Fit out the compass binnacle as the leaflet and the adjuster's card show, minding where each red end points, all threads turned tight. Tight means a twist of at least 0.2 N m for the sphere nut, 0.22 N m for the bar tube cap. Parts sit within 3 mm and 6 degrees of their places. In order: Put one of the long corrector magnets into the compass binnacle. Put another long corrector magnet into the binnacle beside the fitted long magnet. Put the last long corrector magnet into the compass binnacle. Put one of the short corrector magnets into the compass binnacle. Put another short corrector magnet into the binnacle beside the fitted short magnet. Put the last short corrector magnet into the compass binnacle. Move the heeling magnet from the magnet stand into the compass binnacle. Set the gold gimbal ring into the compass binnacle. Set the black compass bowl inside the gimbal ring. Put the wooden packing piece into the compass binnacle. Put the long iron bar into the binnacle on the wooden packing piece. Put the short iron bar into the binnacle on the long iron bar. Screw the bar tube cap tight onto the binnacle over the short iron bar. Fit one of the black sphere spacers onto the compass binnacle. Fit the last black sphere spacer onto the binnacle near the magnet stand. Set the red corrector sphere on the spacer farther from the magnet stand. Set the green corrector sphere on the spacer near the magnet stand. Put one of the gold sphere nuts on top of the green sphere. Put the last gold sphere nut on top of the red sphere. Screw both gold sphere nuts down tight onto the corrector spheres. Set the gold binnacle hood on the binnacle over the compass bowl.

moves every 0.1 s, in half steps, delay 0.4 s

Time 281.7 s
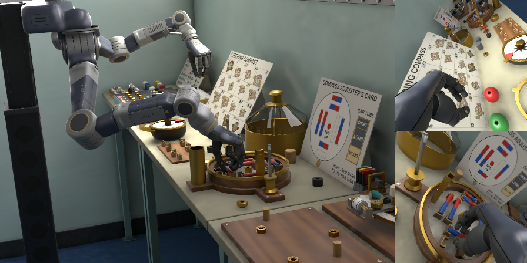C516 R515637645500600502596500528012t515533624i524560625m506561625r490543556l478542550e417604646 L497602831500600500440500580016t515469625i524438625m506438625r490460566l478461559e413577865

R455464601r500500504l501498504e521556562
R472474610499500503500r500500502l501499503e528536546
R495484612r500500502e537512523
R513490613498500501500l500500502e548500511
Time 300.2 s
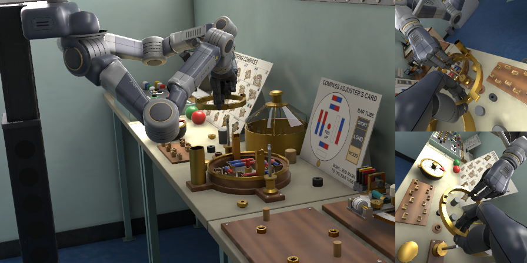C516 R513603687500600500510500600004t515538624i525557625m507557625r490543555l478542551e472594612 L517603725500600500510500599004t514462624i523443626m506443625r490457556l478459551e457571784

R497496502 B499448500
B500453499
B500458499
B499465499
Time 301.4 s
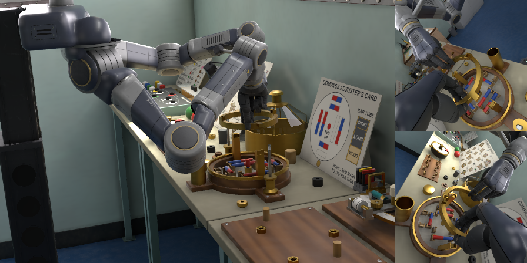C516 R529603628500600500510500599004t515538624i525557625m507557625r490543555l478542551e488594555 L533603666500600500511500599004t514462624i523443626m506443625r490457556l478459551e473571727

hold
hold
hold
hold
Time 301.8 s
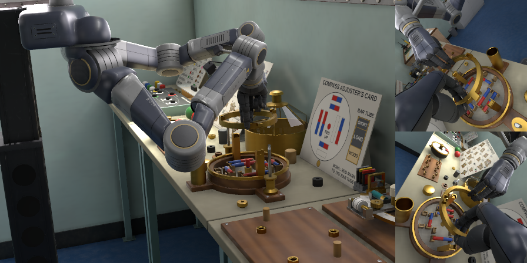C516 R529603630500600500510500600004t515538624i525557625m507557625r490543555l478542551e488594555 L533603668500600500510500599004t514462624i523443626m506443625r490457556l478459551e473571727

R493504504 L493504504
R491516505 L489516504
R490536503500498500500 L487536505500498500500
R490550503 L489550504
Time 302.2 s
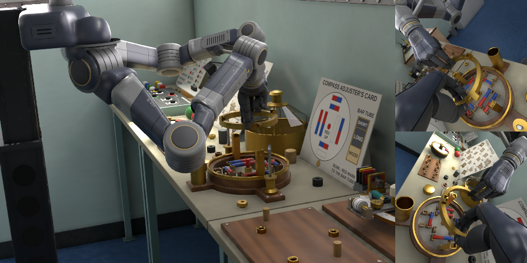C516 R529603629500600500510500599004t515537624i525557625m507557625r490543555l478542551e488594555 L533603667500600500510500599004t514463624i523443626m506443625r490457556l478459551e474571727

R493548504 L493548504
R495536503 L495536503
R496516500 L496518500
L496502500
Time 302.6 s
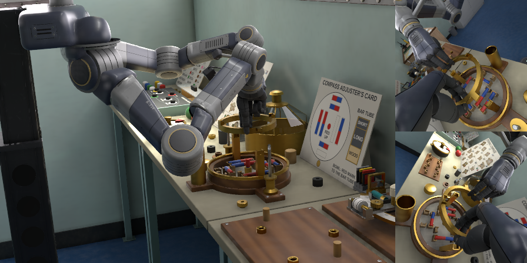C516 R528608630500600500509500600004t515537624i525557625m507557625r490543555l478542551e486597555 L532608668500600500510500600004t514463624i523443626m506443625r490457556l478459551e472574728

R497496499
hold
hold
R498502501500498500500 L497502502
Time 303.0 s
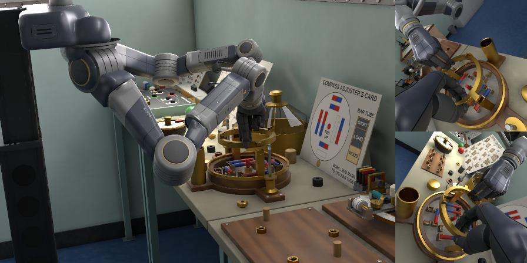C516 R528617630500600500509500600004t515537624i525557625m507557625r490543555l478542551e481602556 L531617668499600500509500600004t514463624i523443626m506443625r490457556l478459551e470579728

R500510500501498502500 L497510502503498501500
R498522501 L497522502
R497528499 L498526501e500506496
R497518499 L498516501e499502498
L496504500e502498499
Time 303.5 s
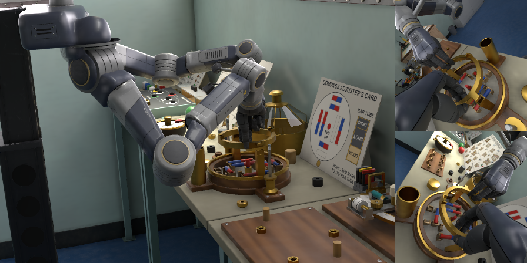C516 R528617630500600500509500600004t515537624i525557625m507557625r490543555l478542551e481603556 L531617668500600500509500600004t514463624i523443626m506443625r490457556l478459551e470580728

hold
hold
Rt502520492i497489496m499489495 Lt501480492i498511496m500511495
Rt501507498i499496499m499496499 Lt500493498i500504499m500504499
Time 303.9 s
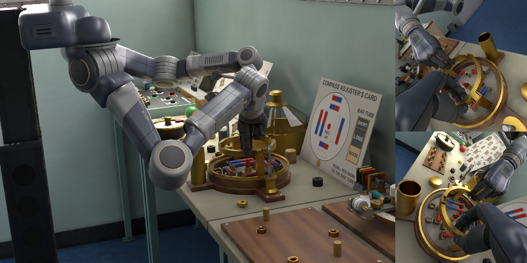C516 R528623630499600500508500600004t515537624i525557625m507557625r490543555l478542551e479605557 L531622668499600501508499600004t514463624i523443626m506443625r490457556l478459551e470581728

Rt500499500i500501500m500501500 L497496502t500501500i500499500m500499500
R498494501t500498500i500502500m500502500 L495492503500500500500t500502500i500498500m499498500
R502470499500502500500t500497499i500503499m500503499 L492468507500496500500t500503500i499497500m500497500
R509446495500506500500t500496499i500504499m500504499e527468491 L489444513500488500500t500504500i500496500m500496500
R531440486500520500500t500494500i500506499m500506499r500498504l500498504 L479436531500472500500t500511500i500488499m500488499r500501504l500500503
R557446475500534500500i500505500m500505500l500499503 L467442550500454500500t501513500i500487499m500488499r500501503l500501503
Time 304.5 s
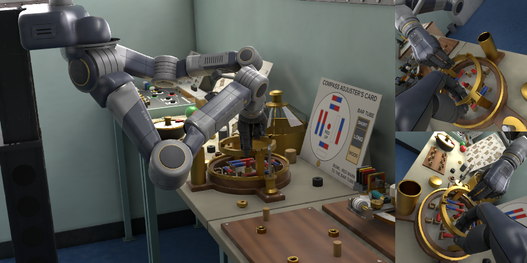C516 R528623630499600500508500600006t515536624i524558626m507558626r490543555l478542551e479605557 L531622668499600501508499600007t514464624i524442626m506442626r490457556l478459551e470581728

R575468470499544498500r500498507l501498506 L459456561500444500500m500491500r500502507l501502506e437508574
R579488469499548498500l500500503 L459470564498440501500i500496500r500501504l500501504e428512571
R576502467499546498500i499500501r500500502l500500503 L457480565498438501500l500500503
R571508467499542498500r500500502l500500502 L456486563500436500500r500500502l500500502
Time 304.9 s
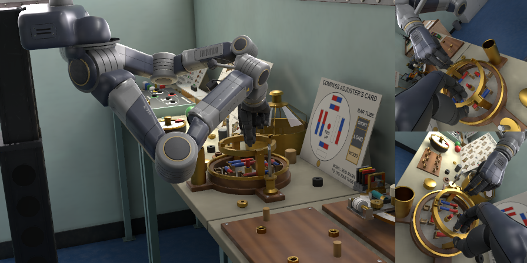C516 R532613628499600500516500599015t515532623i524562625m507562625r490543556l478541551e483600555 L529612671499600501497499600018t514469624i523436626m506436625r490458556l478459551e467579734

R555514475499532498500m499500500r500500502 L456492563500436500500r500500502
R535516484499522498500 L456496563500436500500r500500502
R517512493r500500502l501500501 L457498565501438502500r500500502l501500501e428510528
L457500565501438502500e433508524
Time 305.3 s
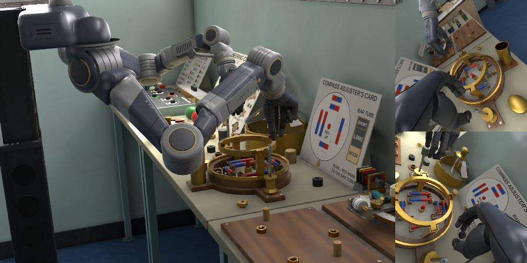C516 R549610621500600500548500588021t515529624i524565625m507565625r490541563l478540557e487595555 L520605685499600500454500589037t515479624i523427625m506427625r490459562l478460557e451582749

L457502565500436500500e435512515
Rr500499501l500499501 L456504563500436500500l500501501e441514510
L456504563501438502500e447512506
L457506565501438502500e452514501
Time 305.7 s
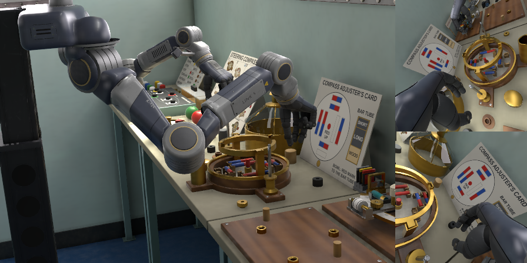C516 R558613617500600500563501578021t515529624i523565626m506565625r490541565l478540558e487595555 L511604700500600500417500556037t515480624i523427625m506427625r490459565l478460558e434586757

L459508564500436500500e457514498
L459508564500436500500e463512496
L457508565501438502500e470510497
L456510563501438502500e475510496
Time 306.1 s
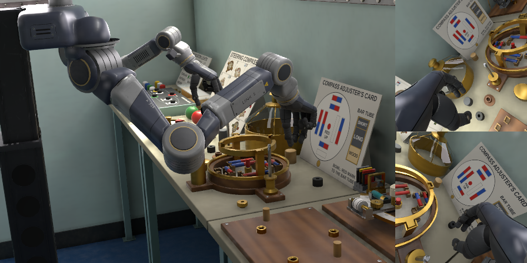C516 R558613617500600499563500578021t515529624i523565626m506565625r490540566l479539560e487595555 L502605714500600499401500511037t515480624i523427625m506427625r490459566l478461559e419589760

L456510563501436502500e478510494
L459510564501436502500e484508496
L459512564501438502500e487510494
L457514565501438502500e489510493
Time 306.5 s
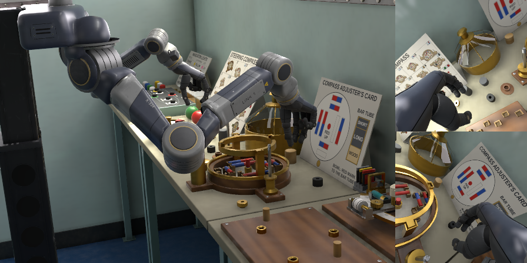C516 R558613617500600499563500578021t515529624i523565626m506565625r490540566l478539560e487595555 L494607727500600499405500468037t515480624i523427625m506427625r490459566l478461560e410593759

L458516562501438502500e491510493
L458516562500438500500e493510492
L459518564500438500500e492506495
L459522564501438502500e488480512
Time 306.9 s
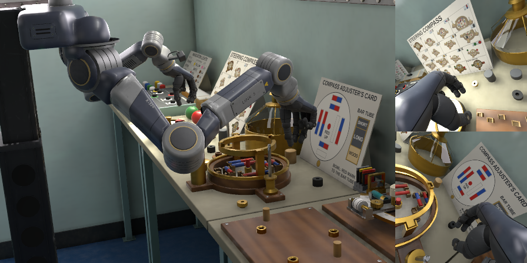C516 R558613617500600499563500578021t515529624i523565626m506565625r490540566l478539560e487595555 L485609742500600499431500428037t515480624i523427625m506427625r490459566l478461560e405595757

L460528558501442502500e482460525
L463530552501448502500e485460523
L475534536500464500500e488472514
L486534520500480500500e491482508
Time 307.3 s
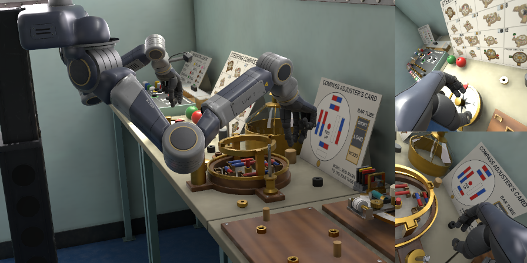C516 R558613617500600499563500578021t515529624i523565626m506565625r490540566l478539560e487595555 L474613758501600499478499402037t515480624i523427625m506427625r490459566l478461560e402597755

L491522508500490500500e496490505
Le501496502
L499498498
hold
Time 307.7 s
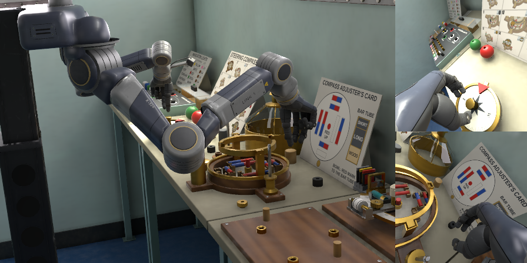C516 R558613617500600499563500578021t515529624i523565626m506565625r490540566l478539560e487595555 L467621769500600499516499401037t515480624i523427625m506427625r490459566l478461560e398590759

hold
hold
hold
hold
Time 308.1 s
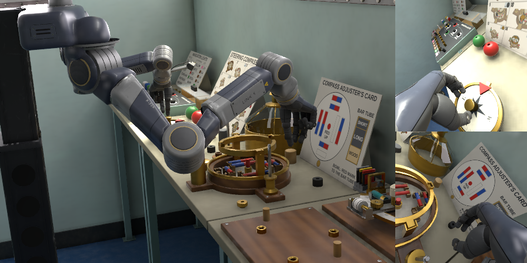C516 R558613617500600499563500578021t515529624i523565626m506565625r490540566l478539560e487595555 L466623770500600499521499402037t515480624i523427625m506427625r490459566l478461560e397589760

L499500498
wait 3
L500508496
L501518495
L501524497
L499528498
L499526498502502499500
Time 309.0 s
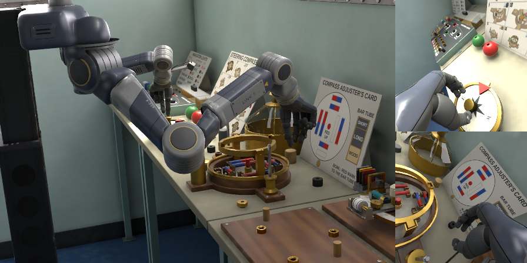C516 R558613617500600499563500578021t515529624i523565626m506565625r490540566l478539560e487595555 L467624770500600499520499402037t515480624i523427625m506427625r490459566l478461560e397589760

L497520499
L497510499500500500500
hold
hold
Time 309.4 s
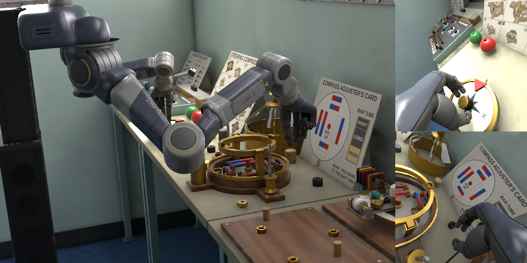C516 R558613617500600499563500578021t515529624i523565626m506565625r490540566l478539560e487595555 L467630770500600499520499402037t515480624i523427625m506427625r490459566l478461560e397591758

L499500498t500495500i500505500m500505500
hold
L497500499i500505500m500505500
Lt500496500i500505500m500505500
Li500505500m500505500
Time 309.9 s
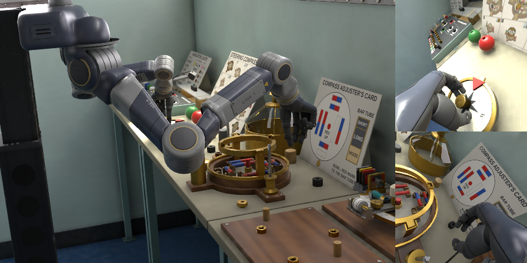C516 R558613617500600499563500578021t515529624i523565626m506565625r490540566l478539560e487595555 L467632770500600500520500402037t515480624i523427625m506427625r490459566l478461560e396593758

Lt500497500i500505500m500505500
Lt500496500i500505500m500505500
Lt500496500i500505500m500505500
Lt500496500i500505500m500501500
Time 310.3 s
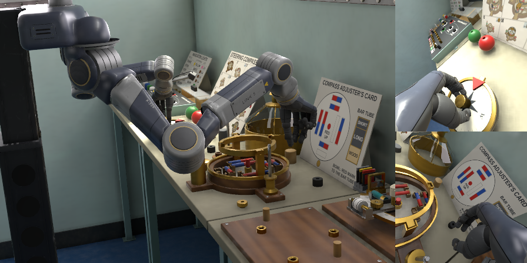C516 R558613617500600499563500578021t515529624i523565626m506565625r490540566l478539560e487595555 L467632770500600500520500402026t515474624i523433625m506433626r490459566l478461560e396593758

Lt500497499i500502499m500503498
Lt501488497i499506498m500506497r500500498l501499498
Lt502480493i498509496m500511495r500500497
Lt502478492i498511496l501499497
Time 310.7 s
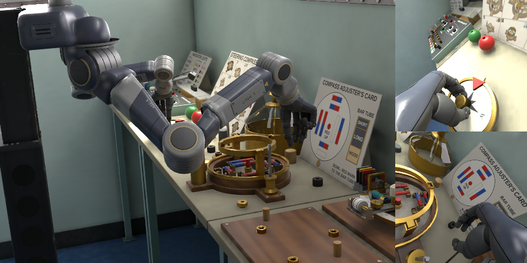C516 R558613617500600499563500578021t515529624i523565626m506565625r490540566l478539560e487595555 L467632770500600500520500402018t515471624i523438626m506438626r490459566l478461560e396593758

Lt502478492i498512496m499512495r500500497
Lr500500497l500500498
Ll500500498
Lr500500497l500500498
hold
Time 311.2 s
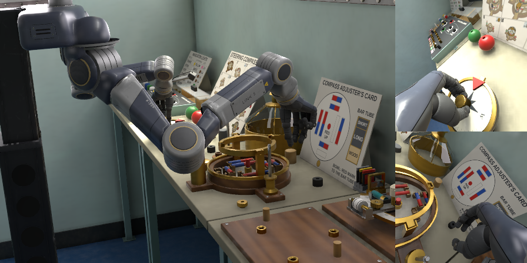C516 R558613617500600499563500578021t515529624i523565626m506565625r490540566l478539560e487595555 L467632770500600500520500402014t516469624i523440625m507440625r490459563l479460557e396593758

L499494498m500510495r500499497l500499498
L500472496500504500500
L503446489500510500500e510472517
L513430474502522499500r500499498l500499498e514458524
L519422458502534499500e516440530
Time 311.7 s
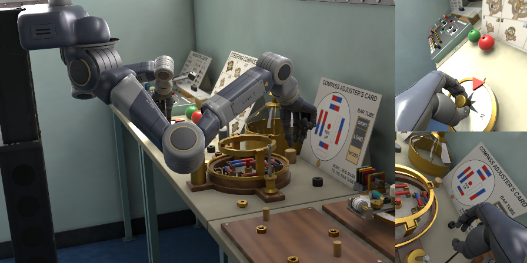C516 R558613617500600499563500578021t515529624i523565626m506565625r490540566l478539560e487595555 L467632770500600500520500402014t515469624i523440625m505441625r490459559l479460554e396593758

L522430447502540499500e518424534
L524444446502542499500e512420532
L526458445500544500500e514430524
L526462445500546500500e515452514
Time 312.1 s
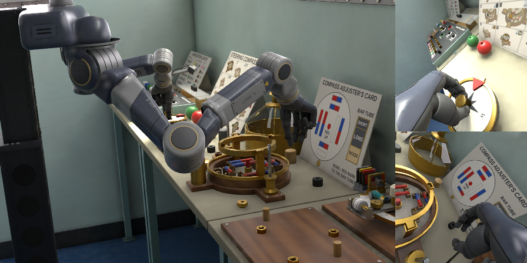C516 R558613618500600499562501578021t515529624i523565626m506565625r490540566l478539560e487595555 L469624767500600500511500401014t516469624i523440626m505440625r490458557l478459552e397588760

L525464444500546500500e512474509
L526466443501546497500e515480505
L526468443501546497500e516484504
L526468443500546500500e519488505
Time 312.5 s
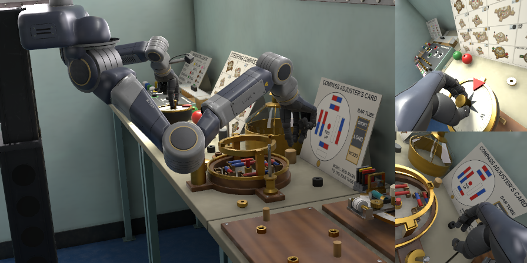C516 R558613617500600499563500578021t515529624i523565626m506565625r490540566l478539560e487595555 L473614757500600501483501401014t516469624i523440626m505440625r490458556l478458551e400572767

L527468444500546500500e520484507
L527472444501546497500t500479493m500510496r499499500e519484505
L526472443501548497500e520490502
L526472443499548498500e522506498
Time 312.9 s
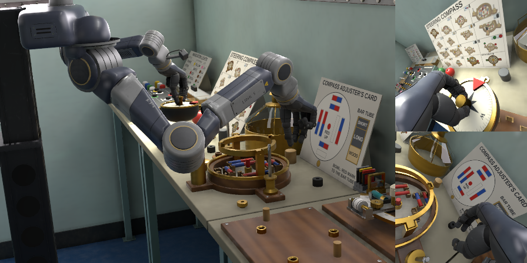C516 R558613617500600499563501578021t515529624i523565626m506565625r490540566l478539560e487595555 L480608745501600501450502414014t516469624i523440626m505440625r490458556l478458551e403567768

L525474444499546498500
L525476444499546498500
L526476443499548498500
L527476444502548499500
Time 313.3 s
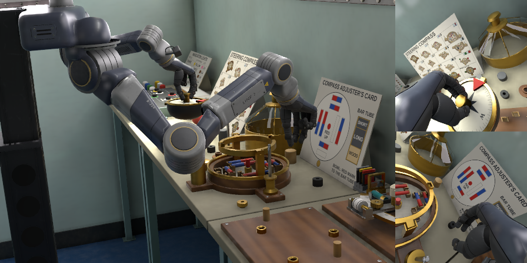C516 R558613617500600499563501578021t515529624i523565626m506565625r490540566l478539560e488596555 L486603733502600502422502437014t516469624i523440626m506440625r490458556l478458551e408565768

L527476444501546497500e536492497
L526476443499546498500e537492496
L525476444499548498500e537496496
L525478444499548498500e541496494
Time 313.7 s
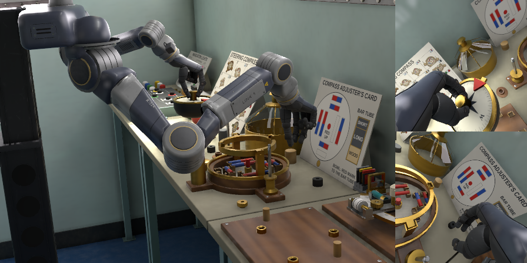C516 R558613617500600499563501578021t515529624i523565626m506565625r490540566l478539560e487595555 L493599719502600500404502474014t515468624i524440626m506440626r490457556l478458551e413566768

L525478444499546498500e544498492
L526476443499546498500e549498489
L526478443499546498500e554500485
L527480444499548498500e554500482
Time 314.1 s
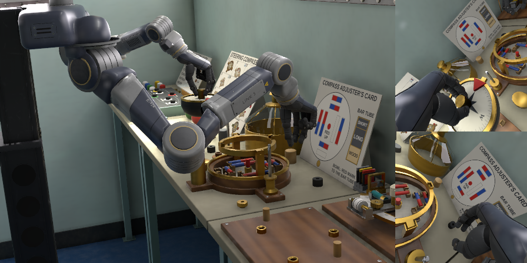C516 R558613617500600499563501578021t515529624i523565626m506565625r490540566l478539560e487595555 L499595708503600500400503505014t515468624i524440626m506440626r490457556l478458551e422565767

L525482444499548498500e555500479
L525482444499548498500e562504471
L525482444500548500500t503479492e564504467
L525484444499548498500e564500462
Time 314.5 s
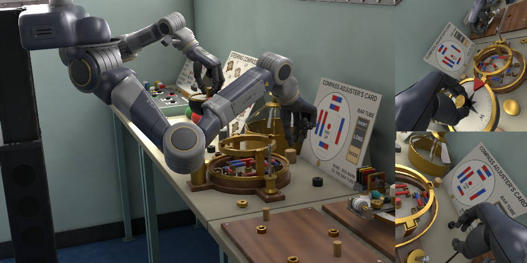C516 R558613617500600499563500578021t515529624i523565626m506565625r490540566l478539560e487595555 L505592696504600498409504540014t515468624i524440626m506440626r490457556l478458551e433565764

L526488445499548498500e562500459
L526490445499546498500e564502451
L526492443499546498500e563498446
L525494444499548498500e562498440
